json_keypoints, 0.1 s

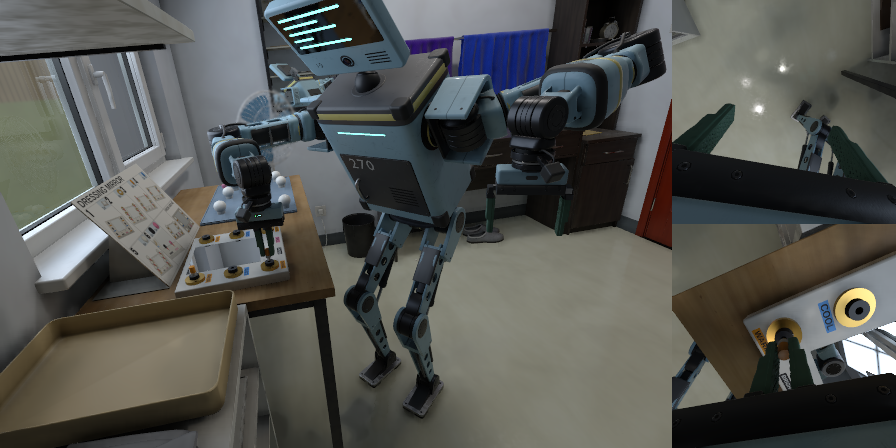R 495 -62 78, -1 1 -100, 72 -69 -1, 12. L 237 460 172, -1 1 -100, 41 -91 -1, 110. Base. Camera 927 646 474, -64 -66 -39, -69 72 -9
{"right": {"points": [495.5, -63.4, 198.2, 483.1, -51.3, 78.3, 506.6, -73.7, 78.0]}, "left": {"points": [238.4, 459.4, 291.8, 264.0, 400.8, 171.2, 210.4, 519.3, 172.4]}, "base": [0.0, 0.0, 0.000]}

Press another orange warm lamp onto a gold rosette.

{"right": {"points": [495.3, -63.4, 193.2, 487.4, -55.4, 73.3, 502.2, -69.5, 73.1]}, "left": {"points": [238.4, 459.4, 291.7, 264.0, 400.9, 171.1, 210.5, 519.3, 172.3]}}
